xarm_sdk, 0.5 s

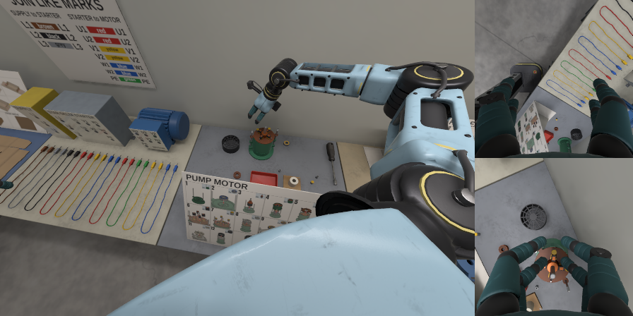R 548 -326 203, 30 15 -94, 52 -85 3, 20, tips 18 -18 131, 19 18 131, -19 18 131, -19 -18 131. L 399 383 354, 0 0 -100, 100 0 0, 112, tips 19 66 131, 19 -66 131, -19 -66 131, -19 66 131. Base. Head -26 57. Camera 117 -30 684, 48 -23 -84, -43 -90 0
right.set_servo_cartesian([548.1, -326.3, 203.0, 178.2, -19.7, 31.9])
right.set_gripper_position(155)
right.move_thumb(18.5, -18.2, 131.2)
right.move_index(18.6, 18.3, 131.3)
right.move_middle(-18.6, 18.4, 131.1)
right.move_ring(-18.6, -18.2, 131.1)
left.set_servo_cartesian([399.0, 382.6, 353.8, -179.8, -0.1, 90.0])
left.set_gripper_position(850)
left.move_thumb(18.6, 66.1, 131.0)
left.move_index(18.6, -66.1, 131.0)
left.move_middle(-18.6, -66.1, 131.0)
left.move_ring(-18.6, 66.1, 131.0)
base.move(0.0, 0.0, 0.0)
head.move(-25.8, 57.3)

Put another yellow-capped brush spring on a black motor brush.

right.set_servo_cartesian([489.5, -231.8, 198.3, 178.3, -9.1, 21.7])
right.set_gripper_position(192)
right.move_thumb(18.5, -20.6, 131.2)
right.move_index(18.6, 20.9, 131.3)
right.move_middle(-18.6, 21.0, 131.1)
right.move_ring(-18.6, -20.8, 131.1)
left.set_servo_cartesian([398.5, 382.8, 353.9, -179.8, 0.0, 90.0])
base.move(-0.1, 0.0, 0.0)
head.move(-25.6, 57.3)
